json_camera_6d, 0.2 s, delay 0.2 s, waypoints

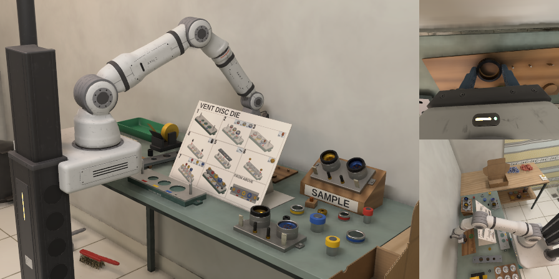R 156 63 2148, -2 95 30, 75 21 -63, 56. Base. Camera 740, 2 -95 -30
{"arm": {"position": [0.156, 0.063, 2.148], "rotation": [0.666, -0.208, 0.717, 0.746, 0.214, -0.631], "gripper": 0.056}, "base": [0.000, 0.000, 0.000]}

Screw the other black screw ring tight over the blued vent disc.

{"arm": {"position": [0.161, 0.028, 2.130], "rotation": [0.666, -0.209, 0.716, 0.746, 0.214, -0.631], "gripper": 0.052}, "base": [0.000, 0.000, -0.001]}
